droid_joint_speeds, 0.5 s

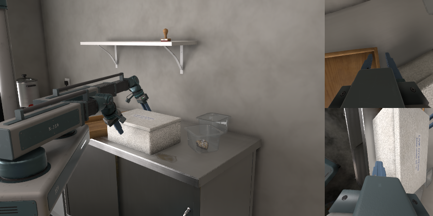R joints -68 18 56 1 -52 -61, 279 408 106, 22 57 -79, 71 46 53, 0. L joints 66 144 138 24 -79 -42, 428 799 79, 43 1 -90, 41 -89 19, 39. Torso joints 705. Camera 423 -972 563, 5 97 -24, 100 -5 -2

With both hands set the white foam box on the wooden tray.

[0.00, 0.001, 0.001, 0.00, 0.00, 0.00, 1.00, -0.01, -0.005, -0.005, 0.17, -0.10, -0.08, 0.02, 0.001]
